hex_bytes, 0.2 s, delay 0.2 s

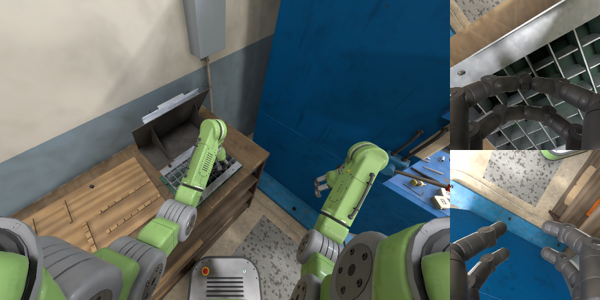R 418 670 287, 0 100 0, -97 0 22, 40, tips 18 -28 146, 18 28 147, -18 28 147, -18 -28 147. L -43 702 419, -1 100 -1, -97 -2 -25, 9, tips 18 12 130, 18 -13 130, -18 -5 130, -18 5 130. Base. Head 0 53. Camera 778, 0 80 60, 100 0 0

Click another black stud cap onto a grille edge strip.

800800800800800800AE78008008008008008008008008008008008007F26B9804800800800FFF800800800800800800800800800800800800800800800800800
